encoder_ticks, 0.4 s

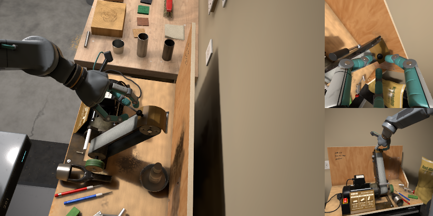R joints -26 -2 111 -53 34 108, 558 146 375, 78 0 -62, 31 -87 39, 34, tips 0 -25 147, 22 13 146, -22 12 147. Torso joints 557. Camera 604 -270 1015, 6 55 -83, 99 8 12
1756,2031,3309,1450,2431,3277,34,0,-25,147,22,13,146,-22,12,147,557

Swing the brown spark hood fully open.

1776,2079,3300,1425,2384,3323,34,0,-25,147,22,12,147,-22,12,147,558
